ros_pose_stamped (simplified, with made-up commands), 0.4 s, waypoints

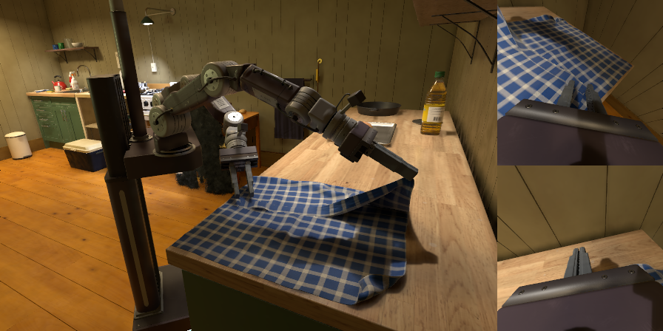R 516 -758 1053, 62 -61 -49, -71 -71 0, 2. L 227 -495 940, -11 -82 -56, -99 14 0, 28. Camera 52 -1214 1297, 24 90 -35, 96 -28 -5
right_pose: {position: {x: 0.5159, y: -0.7575, z: 1.0527}, orientation: {x: 0.797, y: -0.330, z: 0.468, w: 0.192}}
right_gripper: {position: 0.0019}
left_pose: {position: {x: 0.2269, y: -0.4949, z: 0.9398}, orientation: {x: 0.580, y: -0.665, z: 0.310, w: 0.354}}
left_gripper: {position: 0.0279}

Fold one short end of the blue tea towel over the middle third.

right_pose: {position: {x: 0.5158, y: -0.7577, z: 1.0525}, orientation: {x: 0.797, y: -0.331, z: 0.468, w: 0.192}}
right_gripper: {position: 0.0038}
left_pose: {position: {x: 0.2264, y: -0.4949, z: 0.9304}, orientation: {x: 0.581, y: -0.665, z: 0.310, w: 0.354}}
left_gripper: {position: 0.0199}
